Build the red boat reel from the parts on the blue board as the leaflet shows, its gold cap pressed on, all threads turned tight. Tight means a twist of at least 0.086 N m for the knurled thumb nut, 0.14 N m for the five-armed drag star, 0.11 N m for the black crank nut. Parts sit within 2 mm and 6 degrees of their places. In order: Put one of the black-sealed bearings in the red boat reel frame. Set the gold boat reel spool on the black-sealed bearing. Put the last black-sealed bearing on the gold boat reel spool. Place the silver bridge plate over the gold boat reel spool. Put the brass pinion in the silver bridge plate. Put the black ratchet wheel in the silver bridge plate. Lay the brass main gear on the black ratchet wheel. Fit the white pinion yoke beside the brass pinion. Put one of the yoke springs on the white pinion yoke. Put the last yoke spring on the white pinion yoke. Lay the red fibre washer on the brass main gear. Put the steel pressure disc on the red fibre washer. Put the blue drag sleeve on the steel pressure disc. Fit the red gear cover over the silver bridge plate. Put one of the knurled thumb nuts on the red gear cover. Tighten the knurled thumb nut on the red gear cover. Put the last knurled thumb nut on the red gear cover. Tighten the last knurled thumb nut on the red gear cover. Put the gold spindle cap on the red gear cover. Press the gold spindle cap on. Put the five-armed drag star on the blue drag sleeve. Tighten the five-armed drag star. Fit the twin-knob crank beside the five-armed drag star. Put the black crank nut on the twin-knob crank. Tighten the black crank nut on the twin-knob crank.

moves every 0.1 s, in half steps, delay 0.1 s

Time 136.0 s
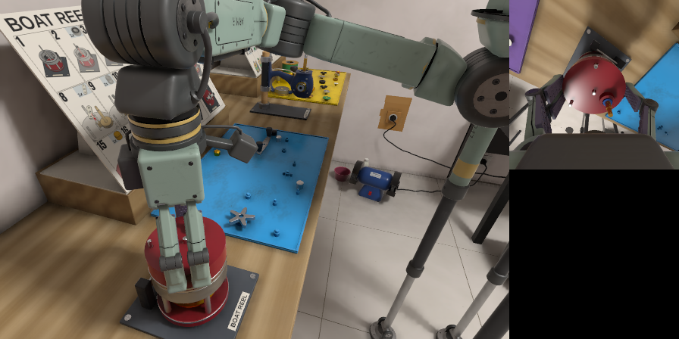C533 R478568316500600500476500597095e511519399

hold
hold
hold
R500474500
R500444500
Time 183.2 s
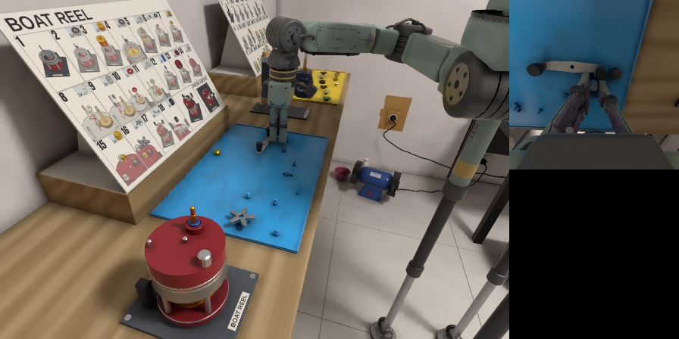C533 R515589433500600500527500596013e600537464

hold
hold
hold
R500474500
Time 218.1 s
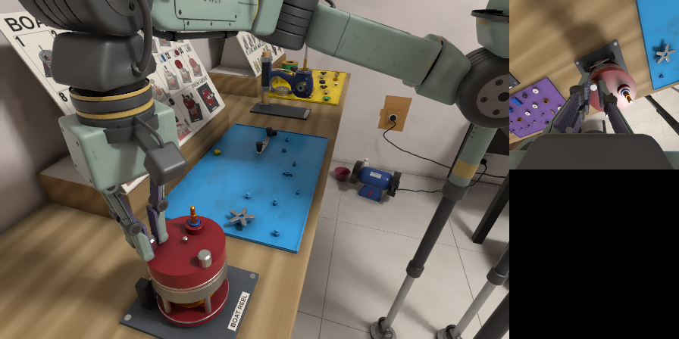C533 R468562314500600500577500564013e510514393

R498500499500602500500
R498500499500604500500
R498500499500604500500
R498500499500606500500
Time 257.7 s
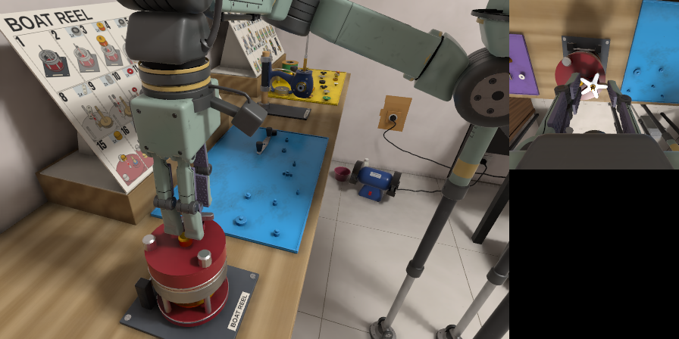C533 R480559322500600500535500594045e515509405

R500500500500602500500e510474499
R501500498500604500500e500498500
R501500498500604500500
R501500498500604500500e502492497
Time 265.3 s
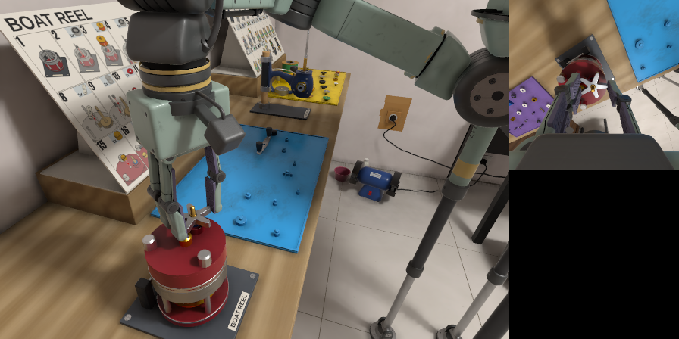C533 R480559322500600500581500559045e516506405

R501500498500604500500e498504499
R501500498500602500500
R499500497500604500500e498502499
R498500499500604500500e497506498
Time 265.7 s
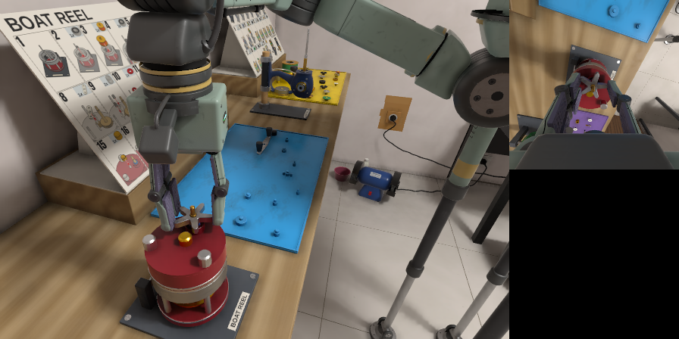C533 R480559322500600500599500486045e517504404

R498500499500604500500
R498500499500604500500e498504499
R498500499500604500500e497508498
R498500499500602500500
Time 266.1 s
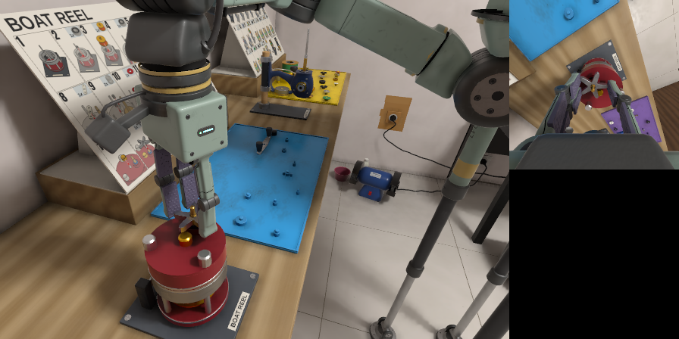C533 R480559321500600500560500420045e517505404

R498500499500602500500e500500500
R499500502500604500500e497506501
R499500502500604500500e500498500
R499500502500604500500e499504502
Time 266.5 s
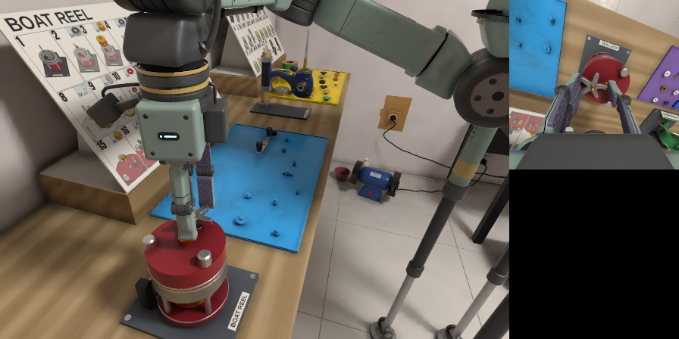C533 R479559321500600500488500401045e517505404

R499500502500606500500
R499500502500604500500e503494499
R499500502500602500500e500506504
R499500502500596500500
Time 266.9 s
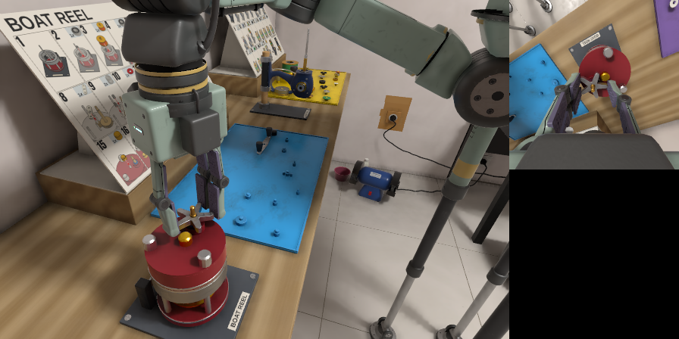C533 R479559321500600500422500437045e517504403

R500500500500560500500
R500500500500522500500
hold
hold
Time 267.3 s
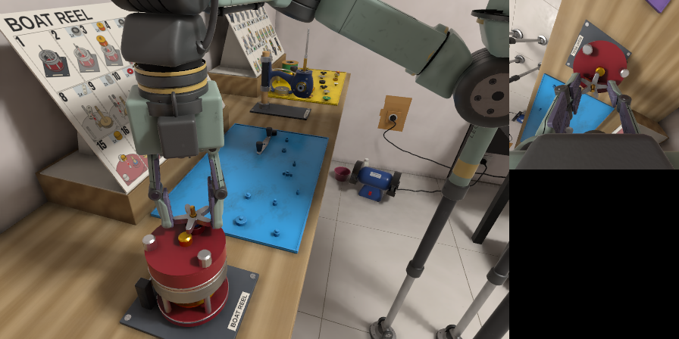C533 R479559322500600500402500479045e517503403

R500500500500500500515
hold
hold
hold
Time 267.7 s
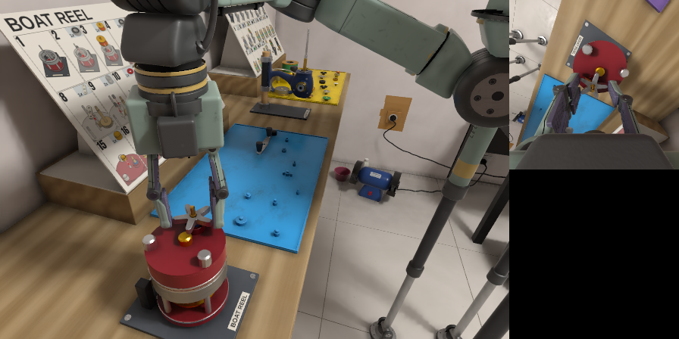C533 R479559322500600500402500479052e517503403

R500500500500492500500
R501500498500454500500e494520503
R501500498500412500500
R501502498500392500500
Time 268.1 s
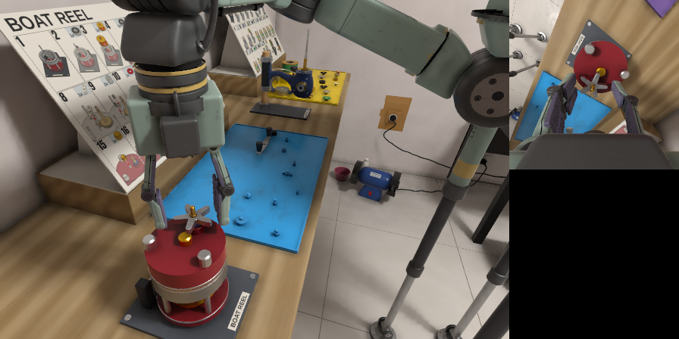C533 R479559322500600500406500466060e516505404

R501500498500392500500
R501500498500392500500
R501500498500390500500
R503500499500390500500
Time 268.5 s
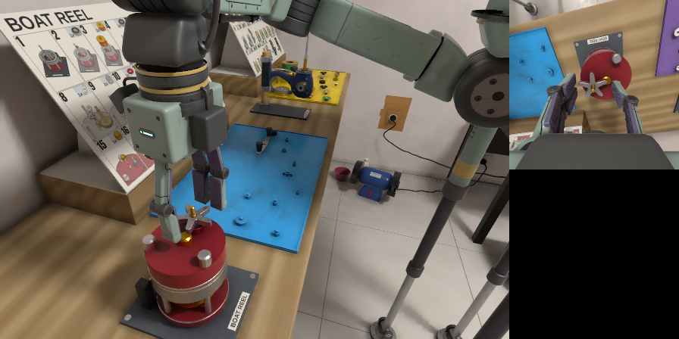C533 R479559321500600500460500408060e515511404

R503500499500390500500
R502500501500392500500
R502500501500390500500e501500503
R502500501500390500500
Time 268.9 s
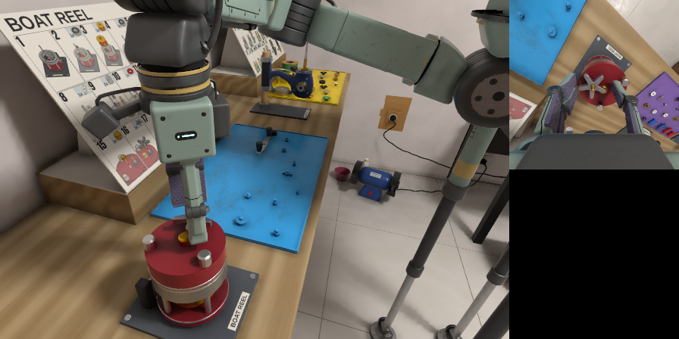C533 R480559321500600500540500408060e513515404

R502500501500388500500
R500500500500390500500e500500500
R499500502500392500500e503488502
R501500503500388500500
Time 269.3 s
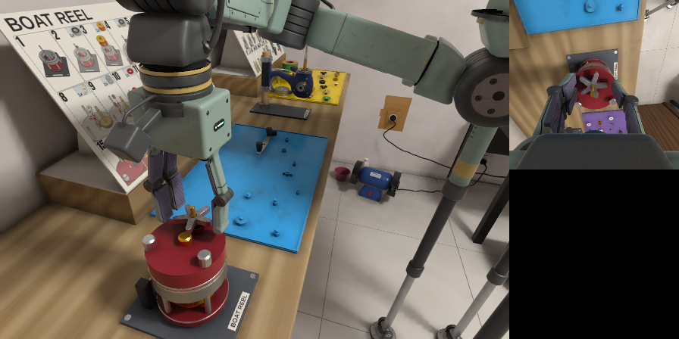C533 R480559321500600500594500467060e513515404

R501500503500390500500e499506502
R499500502500392500500e503492502
R499500502500388500500
R499500502500392500500
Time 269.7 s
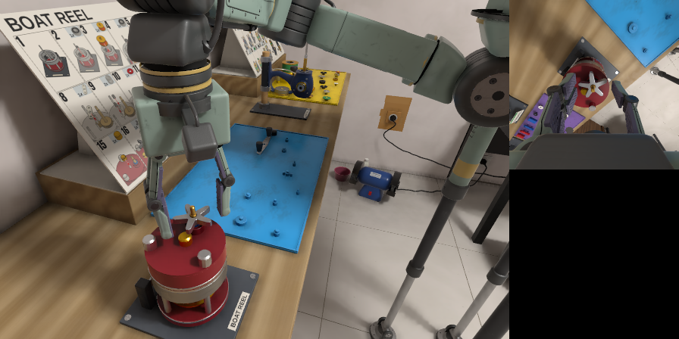C533 R480559322500600500588500548060e514515404

R497500501500392500500e500500500
R497500501500392500500e504484500
R500498500500388500500
R500500500500388500500
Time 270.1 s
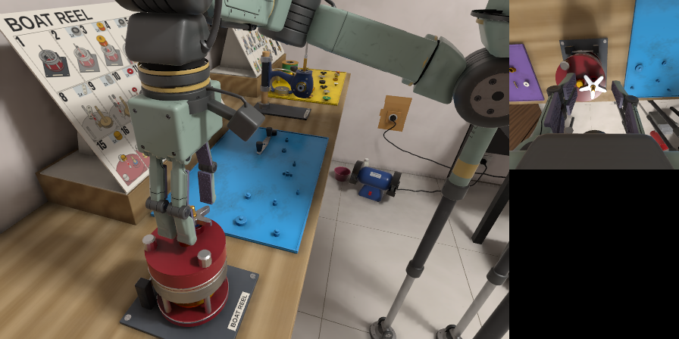C533 R480559322500600500526500597060e514514404

R497502501500394500500e501494498
R497500501502426501500
R500498500500460500500
R501500498500484500500
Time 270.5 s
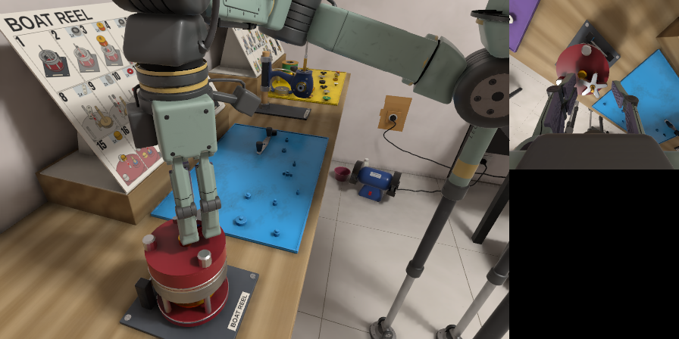C533 R479559322500600500456500590060e514514404

R500502500500496500500
R500500500
R500500500500500500460
R500500500500500500460
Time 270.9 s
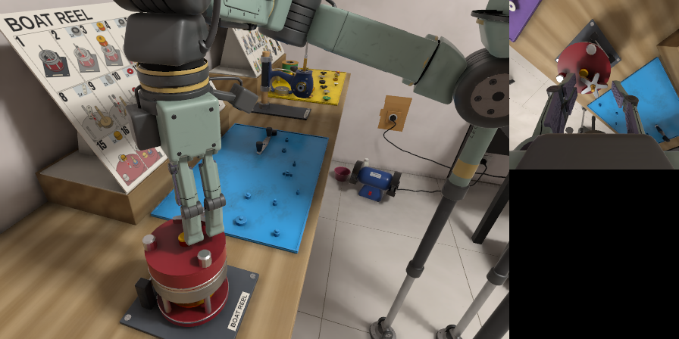C533 R479559322500600500450500586060e514515404

R500500500500500500460
R500500500500500500460
R500500500500500500460
R500500500500500500490
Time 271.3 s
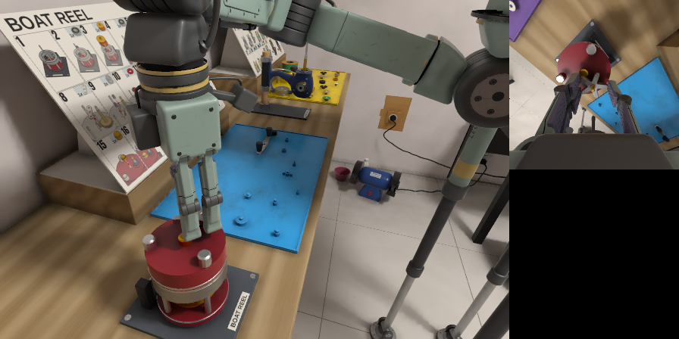C533 R479559322500600500449500586046e514515404

R500500500500500500490
R500500500500500500490
R500500500500508500500
R500500500500544500500e505484503
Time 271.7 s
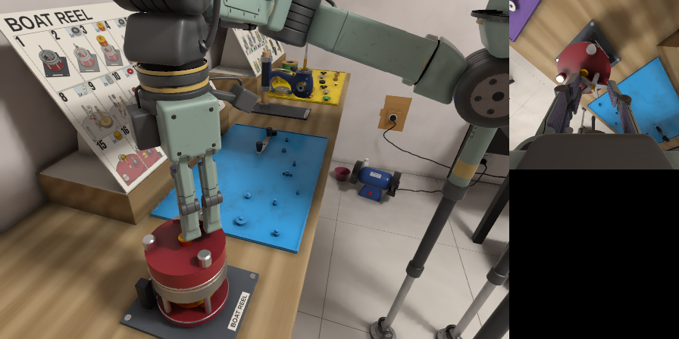C533 R479559322500600500450500587045e514515404

R502500501500582500500
R502500501500598500500
R503500499500602500500
R501500498500604500500
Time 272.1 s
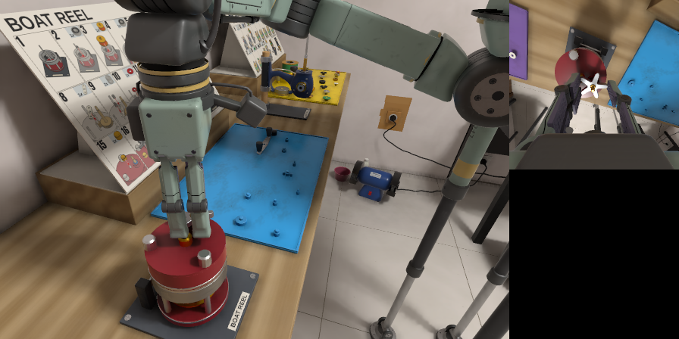C533 R480559322500600500507500600045e515511405

R501500498500602500500
R501500498500602500500
R501500498500604500500
R501500498500604500500e501496498
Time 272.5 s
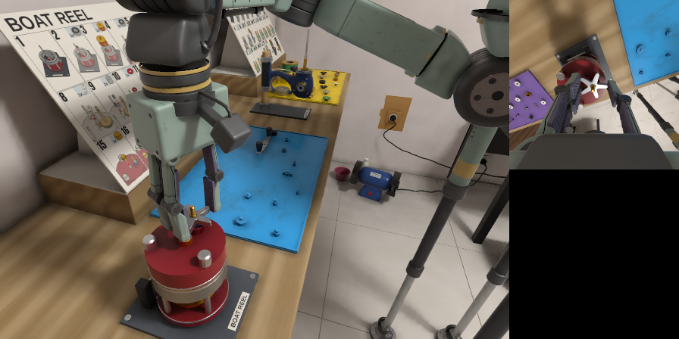C533 R480559322500600500581500559045e517504404

R501500498500604500500
R501500498500602500500e498504499
R501500498500604500500e497508501
R498500499500602500500
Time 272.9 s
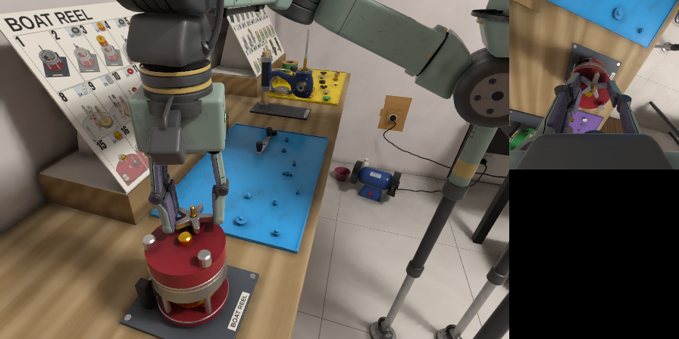C533 R480559322500600500600500495045e517505404

R498500499500602500500e497506498
R498500499500604500500
R500500500500602500500e504490498
R500500500500604500500e498504499
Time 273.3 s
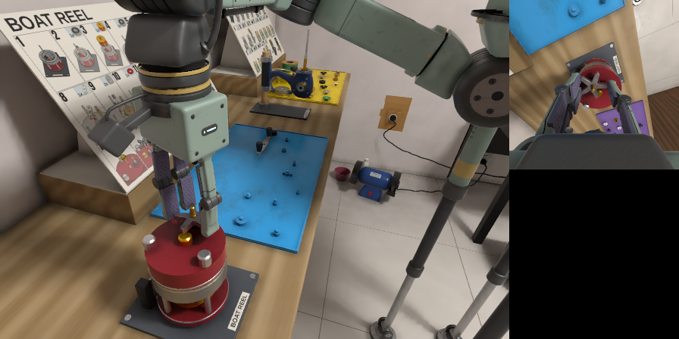C533 R480559321500600500560500420045e517504404

R498500499500602500500
R500500500500604500500e501496498
R500500500500604500500e496510500
R499500502500604500500
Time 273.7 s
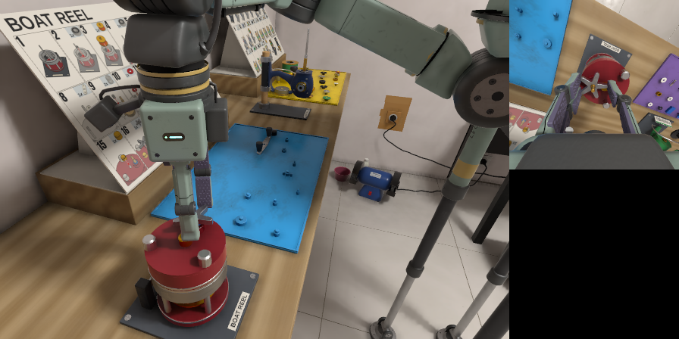C533 R479559321500600500497500400045e517504404

R499500502500602500500e503492499
R499500502500604500500e497506501
R499500502500604500500
R499500502500606500500e504492500
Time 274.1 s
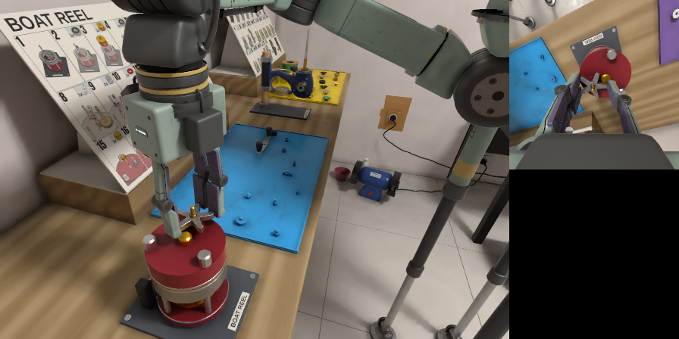C533 R479559321500600500429500429045e517505404

R500500500500598500500e499508502
R500500500500560500500
R500500500500522500500
hold
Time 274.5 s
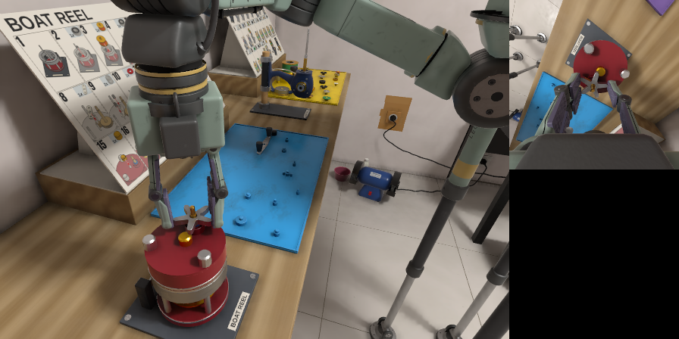C533 R479559322500600500403500476046e517505404

hold
R501500498498506499514
hold
R500500500
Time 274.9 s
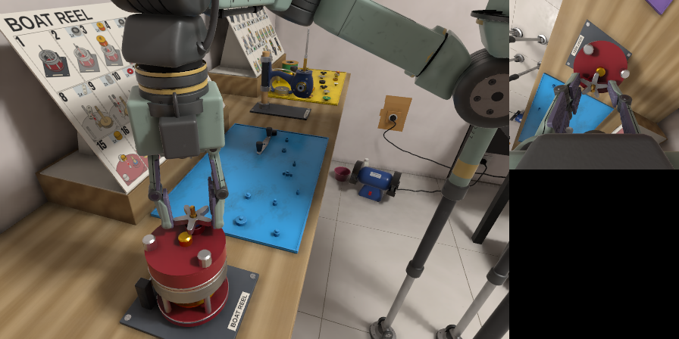C533 R479559322500600500403500477048e517505404

hold
hold
hold
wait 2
R500472500
